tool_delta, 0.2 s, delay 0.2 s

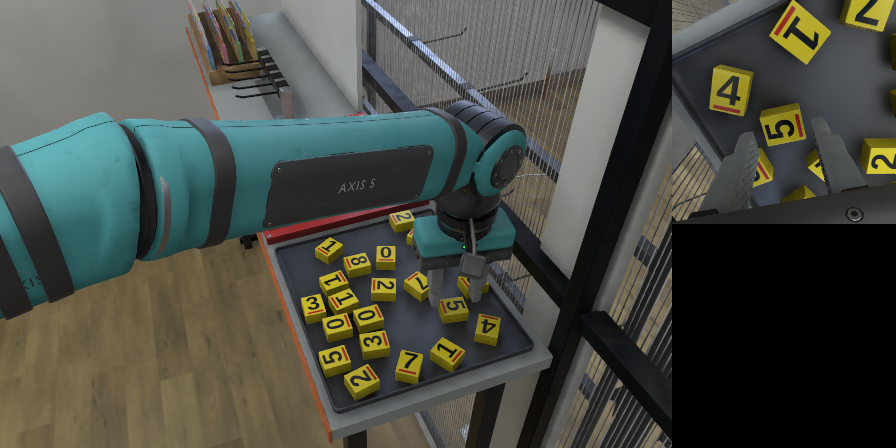R 130 560 506, 0 100 0, -99 0 -14, 43. Camera 606, -3 65 76, 100 4 0

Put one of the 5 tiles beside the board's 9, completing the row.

R500500520500500500500
